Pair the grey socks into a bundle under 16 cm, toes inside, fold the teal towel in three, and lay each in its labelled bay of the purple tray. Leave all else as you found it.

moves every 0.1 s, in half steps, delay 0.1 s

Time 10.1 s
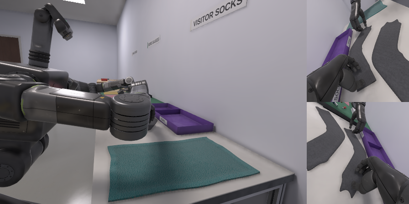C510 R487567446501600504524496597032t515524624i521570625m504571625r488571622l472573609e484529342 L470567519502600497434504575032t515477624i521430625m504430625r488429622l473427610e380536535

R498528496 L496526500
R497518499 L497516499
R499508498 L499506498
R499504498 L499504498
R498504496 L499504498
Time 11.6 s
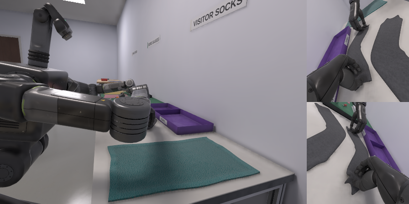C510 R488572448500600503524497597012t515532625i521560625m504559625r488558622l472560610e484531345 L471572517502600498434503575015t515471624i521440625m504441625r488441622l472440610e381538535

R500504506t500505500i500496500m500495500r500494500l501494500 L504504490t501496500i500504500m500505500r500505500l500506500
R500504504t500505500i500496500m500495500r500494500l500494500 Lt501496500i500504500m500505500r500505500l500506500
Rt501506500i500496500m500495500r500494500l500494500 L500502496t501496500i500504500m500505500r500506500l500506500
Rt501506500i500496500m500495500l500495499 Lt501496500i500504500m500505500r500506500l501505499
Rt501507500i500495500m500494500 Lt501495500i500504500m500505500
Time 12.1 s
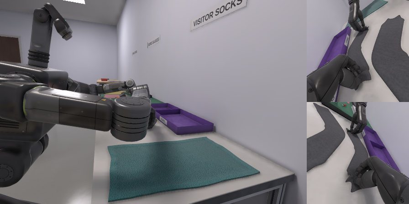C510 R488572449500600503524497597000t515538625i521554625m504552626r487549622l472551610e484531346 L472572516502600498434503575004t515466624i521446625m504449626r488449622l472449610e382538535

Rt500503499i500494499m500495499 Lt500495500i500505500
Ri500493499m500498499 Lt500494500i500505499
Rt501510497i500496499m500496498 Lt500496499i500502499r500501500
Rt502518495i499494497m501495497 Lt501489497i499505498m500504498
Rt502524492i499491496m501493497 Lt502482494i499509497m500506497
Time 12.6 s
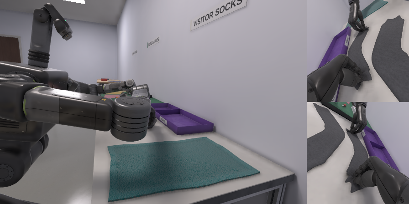C510 R488572450500600503524497597000t515538626i521551626m504550626r487547622l472549609e484531346 L472572516502600498434503575000t515464625i521449625m504451626r488453622l473451609e382538535

Lt502479492i499511496m501507496
Rt502524491m501492496
Rt502525491i498490496 Lm501506497
Lt502480493
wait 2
R497490499 L498486496
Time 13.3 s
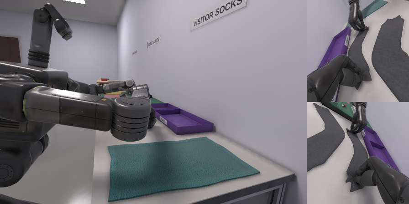C510 R488572450500600503524497597000t514539626i520550625m505550626r487547622l472549609e484531346 L472572516502600498434503575000t515463625i521450626m504452626r488453622l473451609e382538535

R496466502500498500500 L496460495500498500500
R490442507500496500500 L488434497500496500500
R480428509499496498500 L472422496500496500500
R462434512499496498500 L451432501500496500500
R444452517502496499500 L431456507500496500500
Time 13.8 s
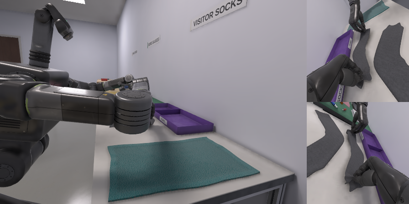C510 R485560451501600503522497597000t514539626i520550625m505550626r487547622l472549609e485524349 L468559516502600498432503573000t515463625i521450626m504452626r488453622l473451609e378533536

R432472520501496502500 L419478513500496500500
R426488520500496500500 L415492514498496501500
R423500519500496500500 L413500515498496501500
R423512517500496500500 L412508513500496500500
R429526513500496500500 L417522514500496500500
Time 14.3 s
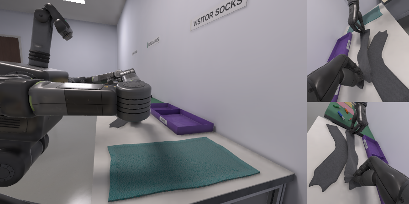C510 R467556457500600503519497598000t514539626i520550625m505550626r487547622l472549609e484521357 L447556520502600498429503571000t515463625i521450626m504452626r488453622l473451609e353519535

R433538511500496500500m500492496 L423536513500496500500e425434471
R441546510500496500500t502517494i500497499m500497498r499504500l499505501 L434546513498496501500t501486495i499505498m500501498r499495501l498495501
R449548508500496500500t501498499i501513502m499513500r499518502l497517503 L442550512498496501500t500504499i500488501m500487500r499483502l497485503
R459542506500496500500t501479499i501524501m500527499r499528501l499529501 L452544509501496502500t500520500i500475501m500475502r499473502l498473501
R468534502500496500500t501473499i500526500m500528499r500526499 L463534505501496502500t500525500i500473499m500475500r500475500l501474499
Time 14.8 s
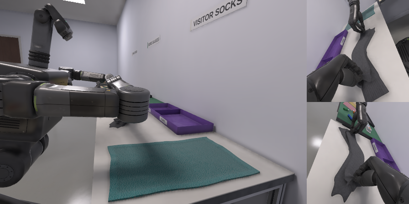C510 R452567460501600503515497599003t515539625i521556627m504557626r486559623l470560611e483527364 L429567523502600497427504568005t515463624i521444626m504444626r486442624l470441611e338506528

R480520500502496499500t500478499i500519498r501515498 L477520503i500481499r501486498
Ri500510498r501507499l502508498 Lm500490499r501491498l502491499
R498498496t500497500 L497500499
R500498494 L496498500499500498500m500497500r500497499
R499498492 L494498502
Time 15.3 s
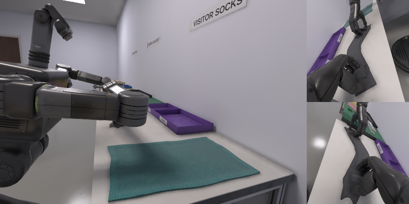C510 R448571460501600503513497599053t515513624i521580625m504581625r487580622l472582609e483529364 L425571524502600497426503567052t515487624i521420626m504420626r487419622l472417610e336504527

R498498490 L494496502
R498498490 L494496502
R499498492503500501500 L493498503
R499498492 L493498503
R498498490 L494498502499500498500
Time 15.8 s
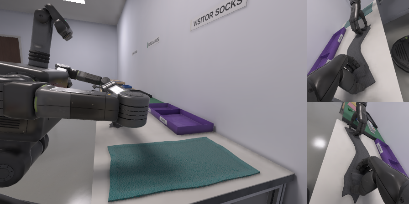C510 R448571459501600504513496599053t515513625i521580625m504581625r487580622l472583609e483530362 L424570526503600497426504567053t515487624i521419626m504420626r487419621l472417610e335504526

R498498490 L494498502
R498498490502500499500 L494498502
R499498492 L494498502
R499498492 L494498502
R498498490 L493498503499500498500
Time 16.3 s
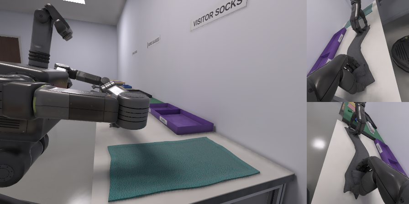C510 R448571457501600505513495599053t515513625i521580625m504581625r487580622l472583609e484530360 L422570527504600496426505567053t515487624i521419626m504420626r487419621l472417610e334503526

R498498490502500499500 L493496503
R498498490 L493496503
R499500492 L494496502
R499500492 L494498502
R498498490 L495498504499500498500
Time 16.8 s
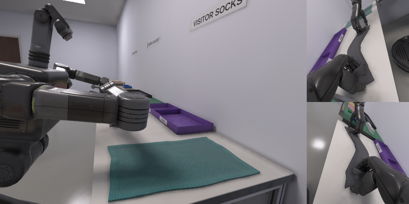C510 R448571455501600506513494599053t515513625i521580625m504581625r487580622l472583609e484530359 L421570528504600496426506567053t515487624i521419626m504420626r487419621l472417610e333503525

R499498492502500499500
hold
hold
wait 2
R499500498 L499500498
R499504498 L498504496
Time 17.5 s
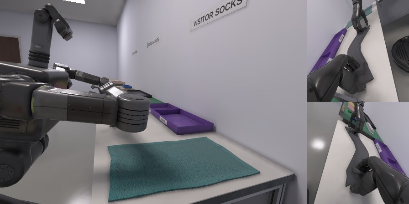C510 R448571454501600507513493599053t515513625i521580625m504581625r487580622l472583609e484531358 L421571529505600495426507567053t515487624i521419626m504420626r487419621l472417610e333503525

R499506498 L498506496
R499506498 L499504498
R499506498 L499504498
Rt500505500i500496500m500496500r500496500l500494500 Lt500495501i500504500m500504500r500504500l500503500
R501506502t500506500i500495500m500495500r500495500l500493500 L502502495i500505500m500505500r500505500l500504500
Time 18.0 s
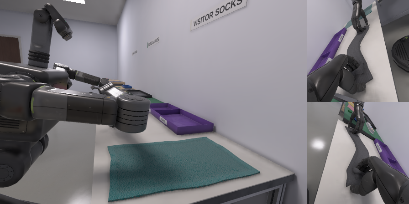C510 R448572454501600507513493599053t515513625i521580625m504581625r487580622l472583609e484531358 L421572528505600496426507567053t515487624i521419626m504420626r487419621l472417610e333503525

R500504504i500495500m500495500r500495500l500493500 L504504494t500495500i500505500m500505500r500505500
R500504506i500495500m500495500r500494500l500494500 L507504495t500495500i500506500m500506500r500505500l500504500
R502504506t501505500i500495500m500495500r500494500l500494500 L507504495i500506500m500506500r500505500
R502504506t501505500i500495500m500495500r500494500l500494500 L506502493t500495500i500506500m500506500r500505500l500504500
R502504506t501506500i500495500m500495500r500494500l500495500 L506502493t500495500i500506500m500506500r500505500l500504500
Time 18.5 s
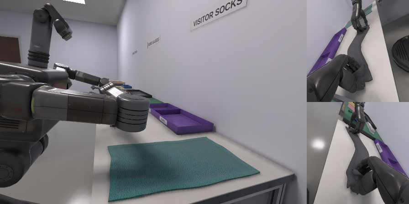C510 R448572456501600506513493599041t515516625i521572625m504572625r487570622l472570609e484531359 L422571527505600496426507567039t515482625i521428626m504429626r487428621l472424610e334504526

R502504506t500506500i500495500m500495500r500494500l500495500 L506502493t500494500i500507500m500506500r500505500l500504500
R502504506t500507500i500495500m500495500r500494500l500495500 L506502493t500494500i500507500m500506500r500505500l500504500
R502504506t500507500i500495500m500495500r500494500l500495500 L504502494t500494500i500507500m500506500r500505500l500505500
R502504506t500508499i500494500m500495500r500494499l500496500 L504502494t500494500i500507500m500506500r500505500l500505500
R502504506t500508499i500494500m500495500r500494499l501496500 L504504494t500494499i500508499m500506499r500505500l500506500
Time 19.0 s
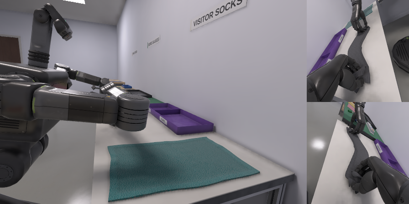C510 R448572458501600507513493599026t515523625i521564626m504565625r487561622l472562609e483531361 L423571526506600495426507567021t515474625i521437626m504437626r487437621l472431610e334504526

R500504506t500507500i500494500m500495500r500494500l501496500 L504504494t500494499i500508499m500506499r500505500l500506500
R502504504t500505500i500494500m500495500r500495500l500496500 L504502494t500495500i500508499m500505500r500505500l500506500
R502504504t500505500i500494500m500495500r500495500l500496500 L504502494501500502500t500496500m500505500r500505500l501506500
R502504504t500506499i500494499m500495500r500494500l500496500 L504502494t500495500i499507499m500505500r500505500l501506500
R502504504t500506499i500493499m500495500r500494500l500496500 L504504494t500493499i499506499m500505500r500505500l500506500
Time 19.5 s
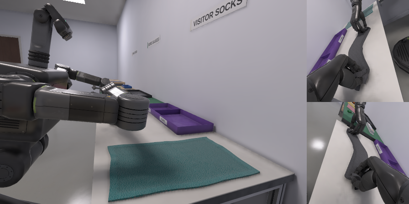C510 R448572459501600507513493599011t515530625i521556626m504557625r487553622l472557609e483531362 L424571525505600495426507567009t515469625i522445626m504444625r487444622l472440610e335504527

R502504504t500506500i500494500m500495500r500494500l500496500 L504504494i500506499m500505500r500505500l500506500
R502504504i500495499m500495500l500496500 L504504494t501497499i500506499m500505500r500505500l500506500
Rt499502500i500494499m500495500l500495500 Lm500506500r500505500l500506499
Rm500495500 L501504497t501492498i499502499m501501499l500505499
Rt499505499i500497500 Lt501483496i499505498m501502498
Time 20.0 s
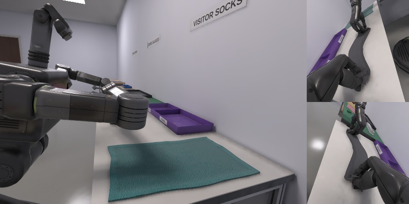C510 R448571461502600507513493599005t516531626i522550625m504552626r487547622l472550609e483531363 L425571524505600495426507567006t515471625i521450625m503450626r487451622l472449609e335505527

Rt500513497i499497499m500498499 Lt502476493i499509496m501504497
Rt501521494i499493497m501497497 Lt502475491i499511495
Rt502528491i498489496m501494497
Rt502527490 Li499512495
Rm500493497
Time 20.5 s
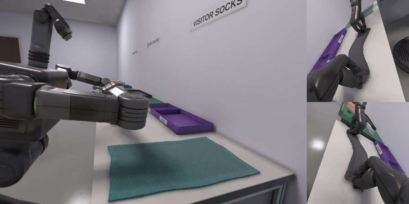C510 R448572461502600507513493599003t516533626i521550626m504551625r487547622l472549609e483531363 L425571524505600495426507567002t516466625i521449625m504449625r487452622l472451609e335505527

hold
Lm500506497
R499498498500500500500i500487495
Re503464503
R500500500498500501500e504424505
Rt501526491m501493497e500404506
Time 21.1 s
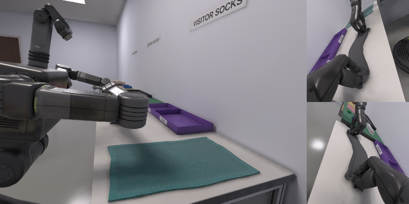C510 R448571461502600507513493599002t516534625i523550626m504551626r487547622l472549609e484524364 L425571524505600495426507567002t516466625i521449626m504449625r487452622l472451609e335505527

Re493402509
Re489402509
Rt501527490i497487495e482408514
Re474408520
Re468410522
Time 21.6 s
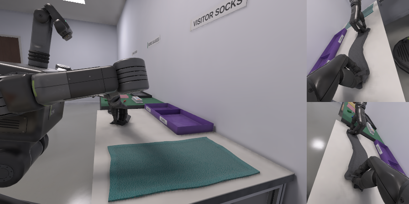C510 R448571461501600506513493599002t516534626i523550626m504551626r487547622l472549609e480499367 L425571524505600495426507567002t516466625i521449626m504449625r487452622l472451609e335505527

Re461412525
Re456420529
Re451428534
Re450434532
Re452446531
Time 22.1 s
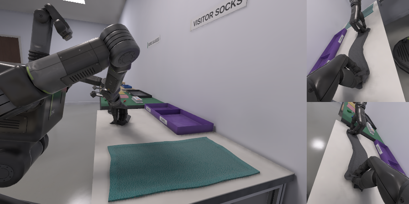C510 R448571461501600506513494599002t517534626i523550626m504551626r487547622l472549609e468478374 L425571524505600495426507567002t516466625i521449626m504449625r487452622l472451609e335505527

Re454456530
Re457462527
Re461468525
R499500498e464474524
Re469480520
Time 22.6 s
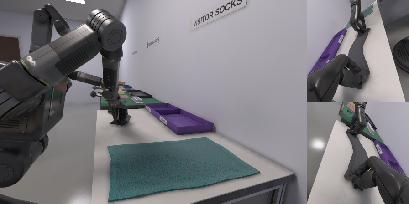C510 R449571461501600506513494599002t517534626i523550626m504551626r487547622l472549609e458468380 L425571524505600495426507567002t516466625i521449626m504449625r487452622l472451609e335505527

Rm500492496e473484518
Re473486518
Re475488517
R500494504503496501500
R504474516507490501500
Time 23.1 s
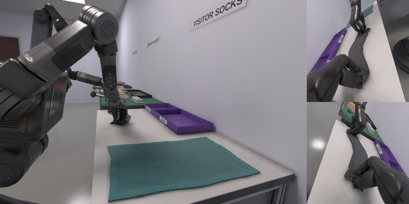C510 R448571461501600507512493599002t516534626i523550626m503551626r487547622l472549609e452465383 L425571524505600495426507567002t516466625i521449626m504449625r487452622l472451609e335505527

R509452531510484502500
R511438545512480502500
R511436556512478502500
R512446564512478502500
R513458571512478502500
